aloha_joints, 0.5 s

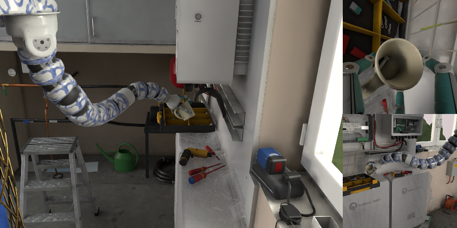R joints 4 12 -15 18 -52 -20 66, 984 -137 146, 78 -30 -55, 21 -71 67, 79, tips 0 -59 147, 39 23 146, -32 19 146. Torso joints 785. Camera -336 -1320 800, 66 66 -36, 71 -70 2
[0.066, 0.207, -0.269, 0.313, -0.916, -0.343, 1.155, 0.55, 0.000, -0.059, 0.147, 0.039, 0.023, 0.146, -0.032, 0.019, 0.146, 0.785]

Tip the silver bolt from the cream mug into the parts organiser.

[0.062, 0.212, -0.270, 0.307, -0.910, -0.337, 1.106, 0.45, -0.001, -0.042, 0.146, 0.035, 0.016, 0.145, -0.022, 0.006, 0.142, 0.785]
